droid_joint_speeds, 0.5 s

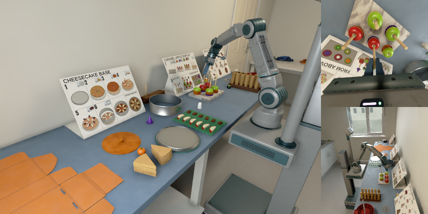R joints 8 25 -20 92 27 60 -79, 583 -168 166, 21 17 -96, -64 77 0, 7. Torso joints 481. Base. Camera -162 1148 544, 61 -68 -42, -73 -68 3

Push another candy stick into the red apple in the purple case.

[0.02, 0.05, 0.03, 0.07, 0.04, -0.11, -0.05, 1.00, -0.001, 0.000, 0.000, 0.000]
